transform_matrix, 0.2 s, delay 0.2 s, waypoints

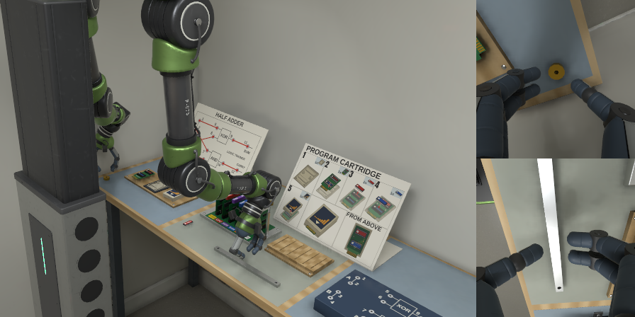R 356 -223 843, 3 0 -100, 100 2 3, 26, tips 0 -22 129, 12 21 131, -12 21 130. L 353 570 856, 5 -3 -100, -86 50 -5, 37, tips 0 28 146, 12 -26 147, -12 -26 147. Base. Camera -629 -1091 1754, 66 63 -41, 70 -71 5
right matrix: -0.024 0.999 0.032 0.356 1.000 0.024 0.002 -0.223 0.001 0.032 -0.999 0.843; gripper: 0.026; thumb: 0.000 -0.022 0.129; index: 0.012 0.021 0.131; middle: -0.012 0.021 0.130
left matrix: -0.501 -0.864 0.045 0.353 -0.865 0.500 -0.025 0.570 -0.001 -0.052 -0.999 0.856; gripper: 0.037; thumb: 0.000 0.028 0.146; index: 0.012 -0.026 0.147; middle: -0.012 -0.026 0.147
base: 0.000 0.000 0.000

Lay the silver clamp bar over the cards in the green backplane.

right matrix: -0.024 0.999 0.031 0.355 1.000 0.024 0.002 -0.222 0.001 0.031 -1.000 0.836
left matrix: -0.501 -0.864 0.045 0.353 -0.865 0.500 -0.026 0.571 0.000 -0.052 -0.999 0.846; thumb: 0.000 0.028 0.145; index: 0.012 -0.026 0.146; middle: -0.012 -0.026 0.146
